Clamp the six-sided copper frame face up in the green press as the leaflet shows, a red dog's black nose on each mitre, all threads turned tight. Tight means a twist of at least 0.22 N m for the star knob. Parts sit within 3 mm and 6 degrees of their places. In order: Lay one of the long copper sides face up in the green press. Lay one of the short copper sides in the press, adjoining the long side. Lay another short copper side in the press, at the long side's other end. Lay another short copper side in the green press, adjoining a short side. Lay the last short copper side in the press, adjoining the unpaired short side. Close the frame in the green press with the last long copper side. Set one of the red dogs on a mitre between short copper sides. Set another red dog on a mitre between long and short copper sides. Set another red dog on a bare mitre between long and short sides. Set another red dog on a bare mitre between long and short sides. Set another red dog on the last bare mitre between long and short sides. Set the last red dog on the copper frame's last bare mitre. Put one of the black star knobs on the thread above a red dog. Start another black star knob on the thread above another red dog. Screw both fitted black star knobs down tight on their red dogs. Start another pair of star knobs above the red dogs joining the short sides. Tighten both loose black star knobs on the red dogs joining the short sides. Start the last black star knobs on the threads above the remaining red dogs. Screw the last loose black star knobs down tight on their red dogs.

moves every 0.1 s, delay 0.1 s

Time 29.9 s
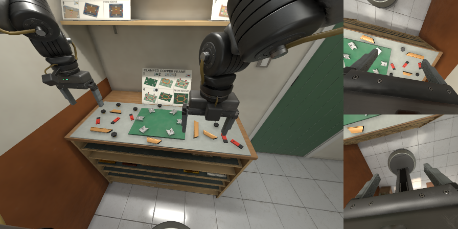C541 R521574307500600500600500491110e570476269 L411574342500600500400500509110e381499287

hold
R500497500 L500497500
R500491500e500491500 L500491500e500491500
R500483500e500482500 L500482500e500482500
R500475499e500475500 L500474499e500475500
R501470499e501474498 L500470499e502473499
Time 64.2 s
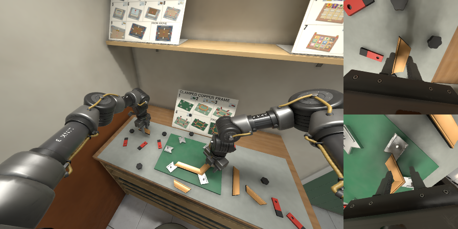C541 R554661318500600500541500409043e604557311 L452662382500600501552499586030e427569331

R562499463500552500500e560499464 L552496454499525500500e496494501
R563500461499554500500e563505454 L554500452500525500500e505495501
R563500461499555500500e564510444 L553500452500526500500
R562500461499554500500e562509438 L552501452499526500500
R558501464500550500500e553507435 L553499453499526500500
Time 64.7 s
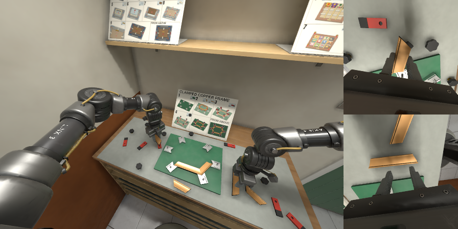C541 R581661302500600500463500407043e628559294 L474661363499600501580500560030e428567331

R547504470500541500500e540511442 L552500453499526500500
R534509478500530499500e527513457 L549500456499525500500
R518516489500516499500 L542502462499521500500
R507518496500507499500 L531504473500516499500
R501517500 L518513483500509499500
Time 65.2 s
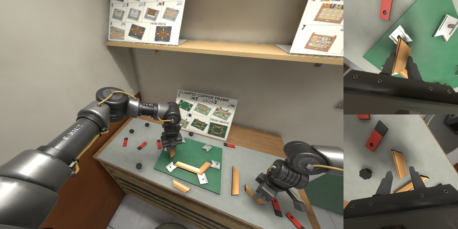C541 R598665291500600500421500439043e646564271 L497661343499600500597501525030e442566331

R499510501 L508516492500504499500
L502514497
L500509499
R500500499 L500504500500500500500
hold
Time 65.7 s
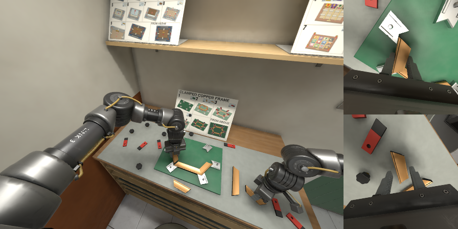C541 R598669291500600500420500440043e646567271 L501667339500600500598500519030e448571330

hold
hold
R499501500
R499503500
R499505500 L500501501
R500506499 L500504501
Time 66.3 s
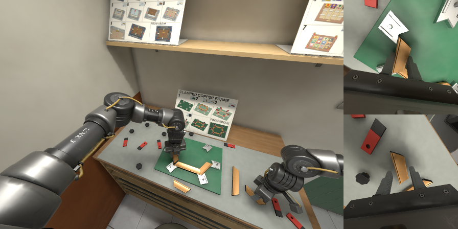C541 R598670291500600500420500440043e646567271 L501667339500600500598500519030e448571330

R500506499 L500506500
R500506500 L500506499
R500506500 L500506499
R500506500 L500506500
R500506500 L500506500
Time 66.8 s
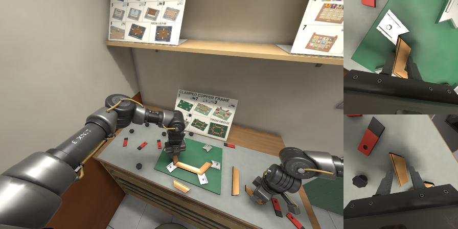C541 R598673291500600500420500440043e645569271 L501670339500600500598500519030e448572330

R500506500 L500506500
R500505500 L500505499
hold
hold
L500500500
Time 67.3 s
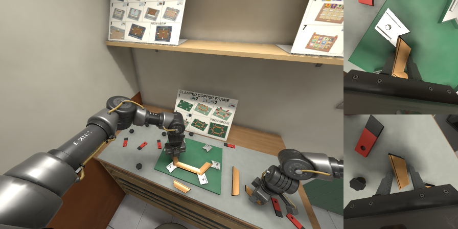C541 R598675291500600500420500440043e645571272 L501672339500600500598500519030e449574329

R499500500500500500460
R500500500500500500460
R500500500500500500460
R500499500500500500470
hold
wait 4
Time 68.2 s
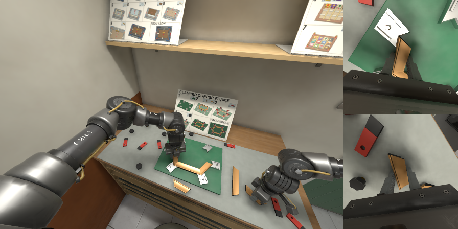C541 R598675291500600500420500440030e645571272 L501672339500600500598500519030e449574329

hold
L499500500500500500513
hold
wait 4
R500498499 L500497500
R500494499 L500493500
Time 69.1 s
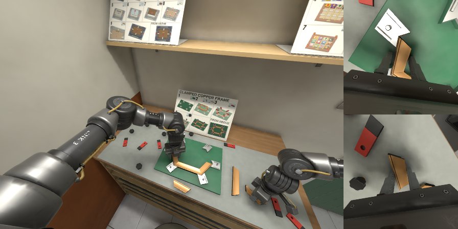C541 R598675291500600500420500440030e645571272 L501672339500600500598500519043e448574329

R499484501 L501484498500499500500
R497471504500501500500 L501475495500497500500
R490466510500503500500 L502472487500491500500
R480471520500505500500 L504479474500482500500e502486502
R470481531499508500500e474485541 L507490460500473500496e509490500
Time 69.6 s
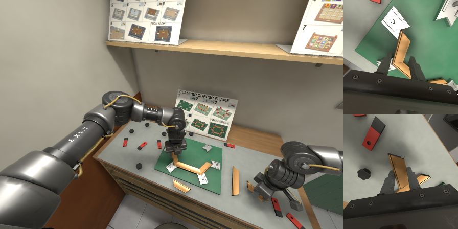C541 R596664293500600501419500442030e645566272 L502663336500600500596500526043e447569330

R462491541499510500500 L509497450500466500500e515491498
R458497546500512500500 L510499444500462500500e521498496
R456500547500512500500 L511500441499461500500e527499494
R456500547501513500500 L510501445499463500500e527502493
R456499546501512500500 L508503455499469500500e524505493
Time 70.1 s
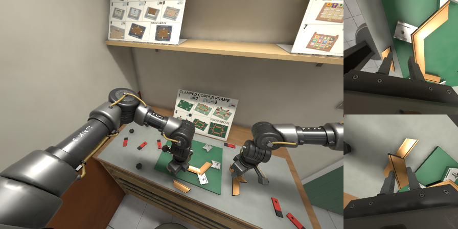C541 R575661315500600499409500459030e625562297 L507661309500600501562500578039e457566328

R455500547501513500500 L505509466499477500500e517513494
R456499548500512500500 L503515482500487500500
R458500545500512500500 L501519493
R464501538500510500500 L500516499
R473504528501507500500 L500510499
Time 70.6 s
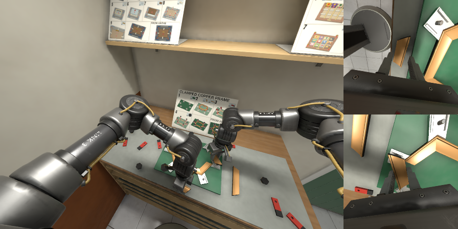C541 R556661335500600499403500476030e606563310 L509667300500600500544500590039e462571326

R485510516501504500500 L500504499500500500500
R493514507
R499514502
R499510501
hold
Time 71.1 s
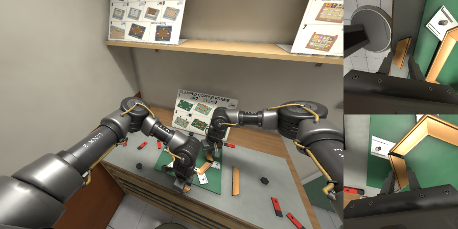C541 R550666341500600500402500481030e596567314 L509669300500600500544500590039e462573326

hold
hold
R501500499500501500500
hold
hold
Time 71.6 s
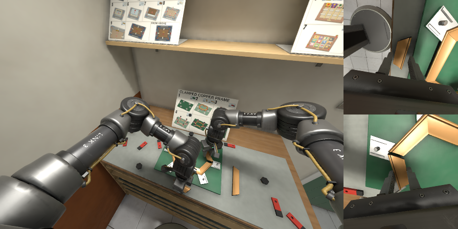C541 R550667341500600500402500482030e596568314 L509668300500600500544500590039e462573326

hold
R500500500 L500502500
R500501500 L499504500
R500503500 L499506500
R500505500 L499506500
R500506500 L499506500
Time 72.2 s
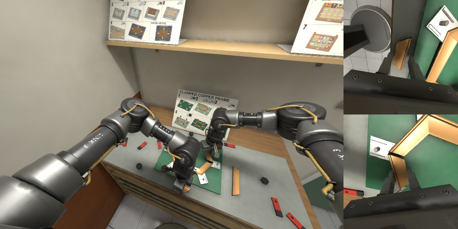C541 R551667341500600500402500482030e596568314 L509670300500600500544500590039e462574326

R500507499 L499506500
R500506499 L500506500
R501507499 L500506500
R501507500 L500506500
R501507500 L500506500
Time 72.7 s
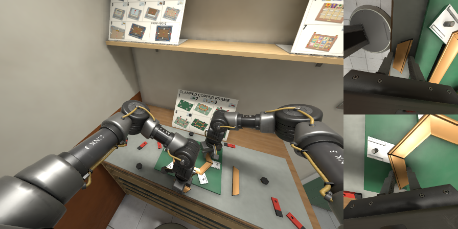C541 R551670341500600500402500482030e596571314 L509673300500600500544500590039e462577326

L500504500
R501502499
hold
L500500500500500500461
hold
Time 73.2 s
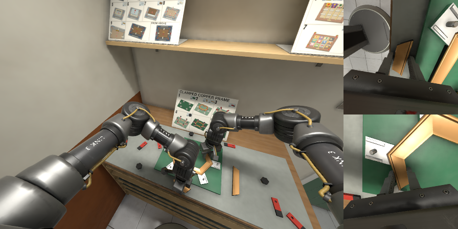C541 R550672341500600500402500482030e596572314 L509674300500600500544500590039e462578326

hold
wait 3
R501500500500500500513
hold
hold
hold
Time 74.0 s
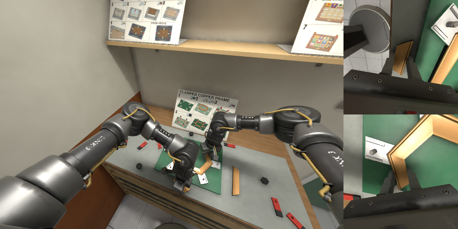C541 R551672341500600500402500482038e596572314 L509674300500600500544500590030e462578326

hold
hold
R499498500 L500498499
R499493500 L500493499
R501484498 L500484500
R504474496500501500500 L500472500
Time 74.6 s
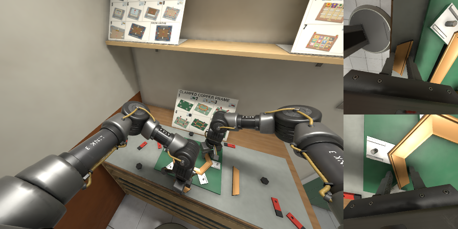C541 R551670341500600500402500482043e596571314 L509673300500600500544500590030e462577326

R511472489500505500500 L500467504500498500500
R521479478500511500500 L500471510500494500500e495472505
R533490466500517500500 L500482522500487500500e491477505
R542497457500521500500 L500492536499479500500e487486505
R547500453499524500500 L500498549499471500500
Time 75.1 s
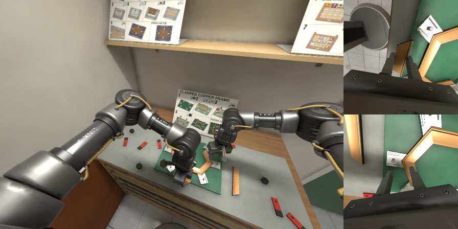C541 R560661331500600501400500498043e607565309 L509661305500600500534500594030e460567328

R548500451499525500500e551500462 L499500556500467500500
R543501455499523500500e546498462 L499500557501466500500
R536503462500519500500 L499500558501466500500
R525509473500513500500 L499500558501466500500
R514516485499507500500 L499500559500466500500
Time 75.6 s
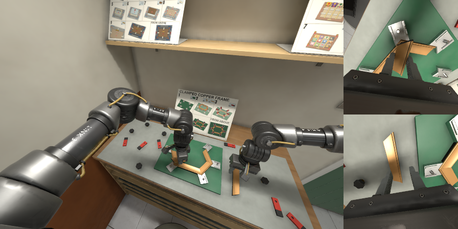C541 R581661311500600501406500534043e630565293 L508660332500600499480500598030e453566330

R506520495499503500500 L499500555500468500500
R501516499 L499501549501471500500
R500510500 L499504536501478500500
L500510522501487500500
L500513509501494500500
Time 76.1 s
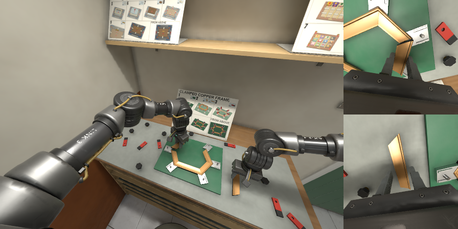C541 R583668308500600500408500538043e633570288 L507661355500600499437501578030e458569328

L500513503
L500510501
L500505500
hold
hold
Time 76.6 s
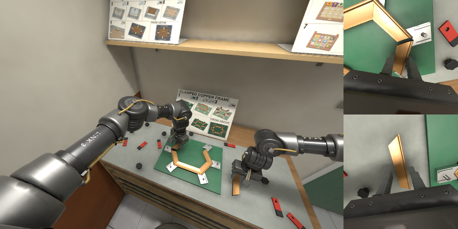C541 R583668308500600500408500538043e633570289 L507666356500600500435500576030e460573327

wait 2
R499501500
R499503500 L500501499
R499505500 L500502499
R500506500 L499504499
R500506499 L499505500
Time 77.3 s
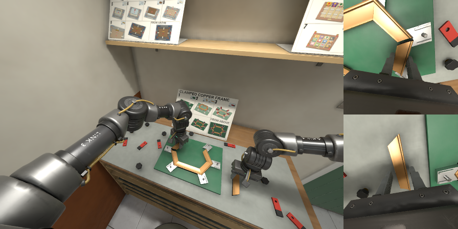C541 R583669308500600500408500538043e633571289 L507666356500600500435500576030e460573327

R500506499 L500506500
R499506500 L500507499
R500506500 L500507499
R500506501 L499508499
R500506501 L500507501
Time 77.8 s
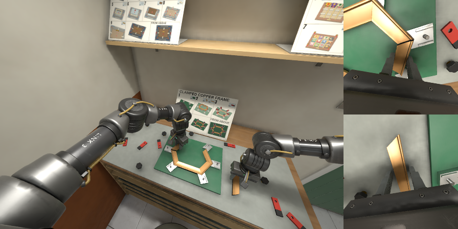C541 R583673308500600500408500538043e632573289 L507669356500600500435500576030e461576327

R500505500 L500505500
hold
L499501500
hold
R500500500500500500460
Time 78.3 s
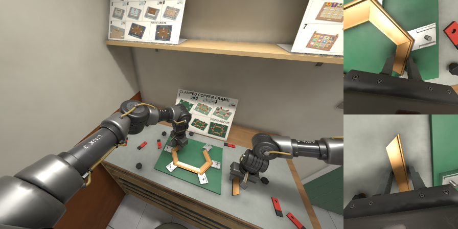C541 R583674308500600500408500538043e632574289 L507671356500600500435500576030e461576326

R500500500500500500460
R499500500500500500460
R499500500500500500467
hold
R500500500
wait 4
L500501500500500500513
Le500497499
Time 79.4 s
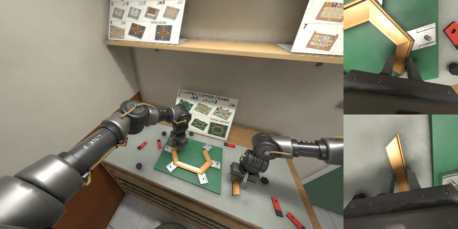C541 R583674308500600500408500538030e632574289 L507671356500600500435500576030e461576326

hold
L500500500
R500498500 L500497500
R500493500 L500492500
R499484501500501500500 L499484501500501500500
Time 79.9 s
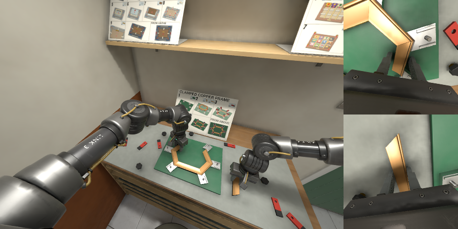C541 R583674308500600500408500538030e632574289 L507671356500600500435500576043e461575326

R496471503500503500500 L497474500500504500500
R489466510500509500500 L490473500500513500500
R479471520500517500500 L479480501500527500500
R468482531500526499500e470489531 L469491503500540500494
R459491540499534499500e458496538 L461497504499551500500
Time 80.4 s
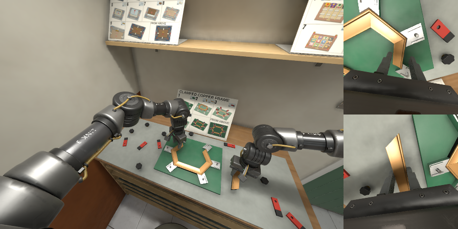C541 R578662313499600500415499552030e627567296 L502661357499600500455499589043e451567330

R454497545500538500500e453501538 L457500504499556500500e466479506
R453500546500540500500e451504534 L456500503499558500500e466478504
R453500545501541500500e447500532 L456499502500559500500e465477503
R453500544501540500500e444497530 L457499502500559500500
R453499546501540500500e444500526 L456500503500560500500e467487501
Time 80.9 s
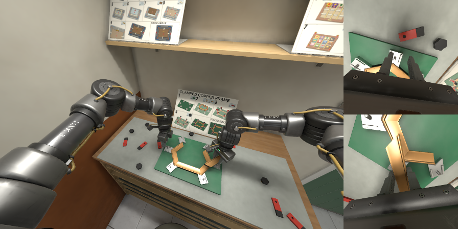C541 R558661332500600499457501590030e608567308 L484661357500600500536500593037e439559331

R453499546501540500500e443505521 L456500503499559500500e464496499
R455500543500538500500e442503518 L456500503499559500500e460502499
R462501537500533500500e446500513 L457500503499559500500e461502497
R471504528501525500500e457503508 L457500502500559500500e462502495
R484510517501515500500 L457499502500559500500e463500494
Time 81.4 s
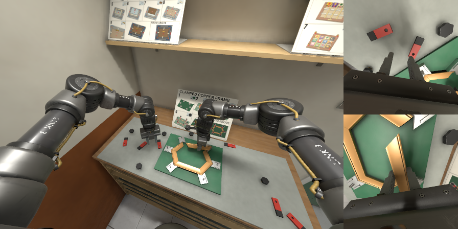C541 R537661352500600499519501598030e580567318 L463661358500600500598500521037e421555330

R493515507501507500500 L461500502500554500500e468499494
R499514502 L468503502500546500500e473503494
R500510500 L477509502500533500500e482507496
R501506500 L487517501500518500500e492514498
L495518501500507500500
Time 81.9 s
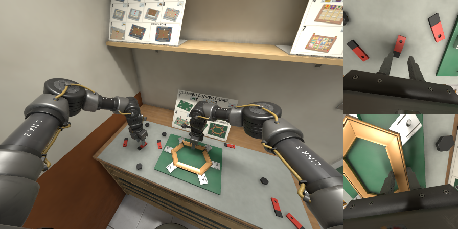C541 R532667357500600500533500594030e572572319 L445664359500600500580500440037e406558328

L499517499
L501509500
hold
hold
hold
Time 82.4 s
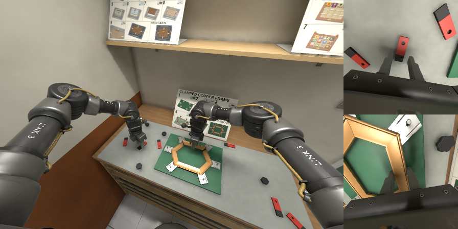C541 R532667357500600500533500594030e572572319 L444669360500600500578500438037e407561328

L500501500
L500503500
R500502499 L500506501
R500504499 L500506501
R500506500 L500506501
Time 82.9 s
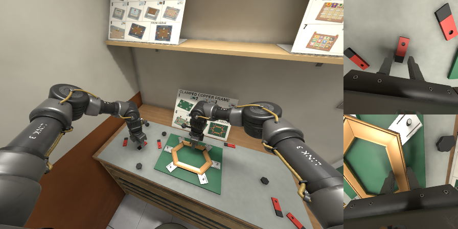C541 R532667357500600500533500594030e572572319 L444670360500600500578500438037e408562328

R500506500 L500506500
R500506500 L500507500
R500506500 L500506500
R500508500 L500506500e498509499
R500507501 L500507500e499511500
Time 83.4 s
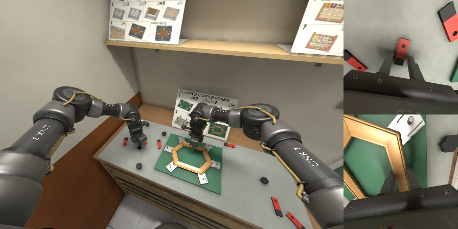C541 R532670357500600500533500594030e571574319 L444673360500600500578500438037e408565328

R500506500 L499506500e498510499
Le500504500
hold
hold
L501500500500501500463
hold
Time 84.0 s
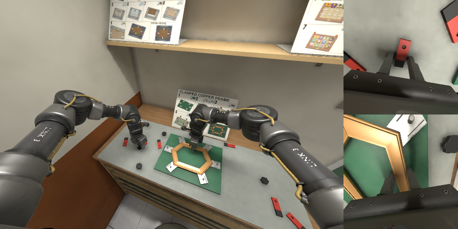C541 R532672357500600500533500594030e571575319 L444675360500600500578500438037e408568328

hold
hold
hold
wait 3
R501501500500500500513
hold
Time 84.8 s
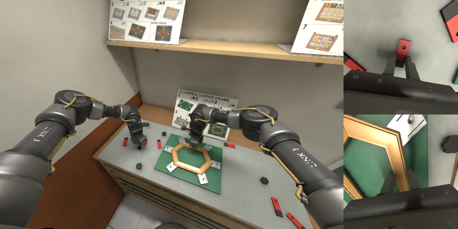C541 R532672357500600500533500594030e571575319 L444675360500600500578500437023e408568328

hold
hold
R500497500 L500497500
R500492500 L500493500
R501484500 L501483500500498500500
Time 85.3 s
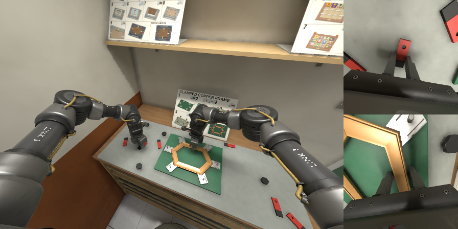C541 R532672357500600500533500594043e571575319 L444675360500600500578500437023e408567328

R505474500 L503471499500496500500
R516472502 L511466497500488500500
R533479504500499500500 L524472495500476501500
R550490506500499500494 L537482492500463501500
R563497508499498500500 L548492491500453501500
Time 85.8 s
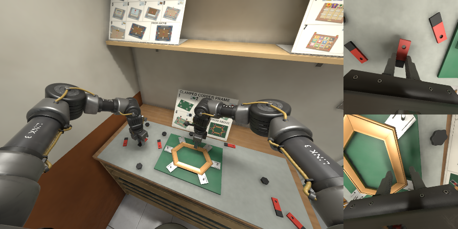C541 R541661358500600501533499594043e582568318 L451662359500600500590500456023e410561329

R571500509e541493488 L553498490500446500500
R573500509500499500500e540493488 L555500490500443500500
R571500508500499500500e535494487 L553500489500444500500
R571499508 L553500488500444500500e544510503
R566501507500499500500 L553500489500445500500e547500501
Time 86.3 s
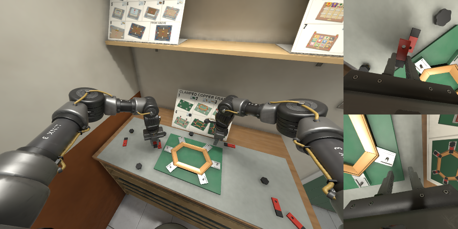C541 R573661363500600500531500595037e599565313 L475661354500600500591501542023e428568331

R554504506 L551500490500447500500e546497499
R538509505500499500500 L543499492501454500500e540495498
R520517503 L530501493501467500500e529500498
R507519501 L517502496500480499500e517502499
R501516500501500499500 L507505498500490499500e507504499
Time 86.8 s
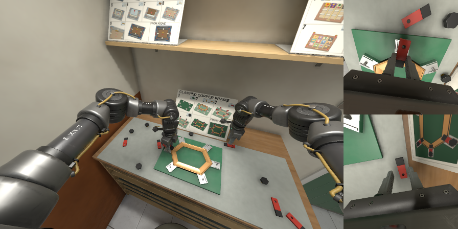C541 R593665365499600500529501596037e602568311 L494661351499600500542500591023e443567331

R499509500 L502506500
R500504500
hold
hold
hold
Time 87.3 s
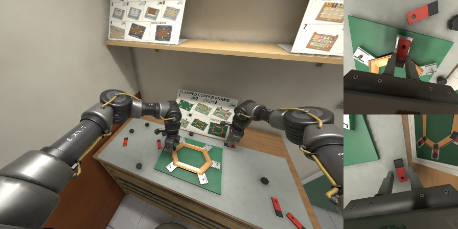C541 R593669365500600500529500596037e602571311 L497663350500600500534500594023e445568331

hold
hold
R500501499 L500500500499500499500
R500503499500499500500 L500499500498500495500
R500505499 L499499500497500493500
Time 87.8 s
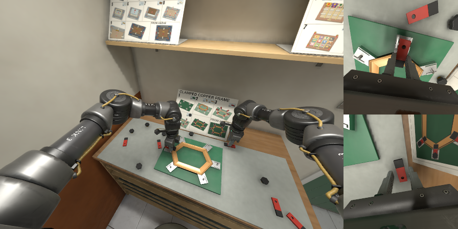C541 R593669365500600500529500596037e602571311 L497663350500600500534500594023e445568331

R499506499 L498500500
R499506499500499500500 L499502500
R500507499 L500503500
R501507500 L501504500
R500506500 L501505500
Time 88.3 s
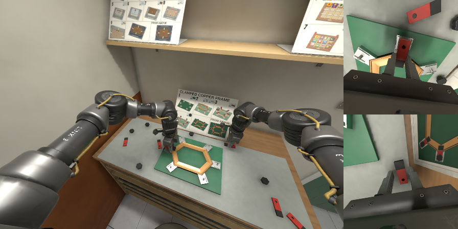C541 R594672365500600500528500596037e601573311 L496664350507600497534501594023e441570331

R500505500 L500506500
R500505500 L499507500
R500505500 L499506500
L499507500
L499506500
